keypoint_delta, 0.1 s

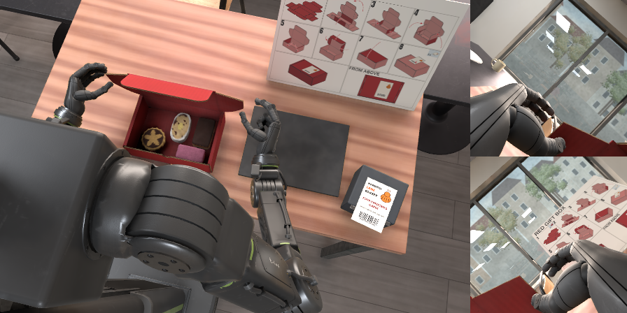R 32 854 383, -62 -4 79, 78 -14 61, 34, tips 13 16 104, 20 62 106, 6 63 105, -8 33 55, -18 33 50. L -320 839 464, 91 -4 42, 42 14 -90, 34, tips 12 -16 104, 18 -63 105, 3 -62 105, -10 -62 102, -23 -64 92. Base. Camera 1812, -1 95 30, 100 1 0

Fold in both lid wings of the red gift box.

R473499509496501496503501502t500501500i500501500m500500500l500500499 L523499495497500505500502496t501500501i500500500m500500500
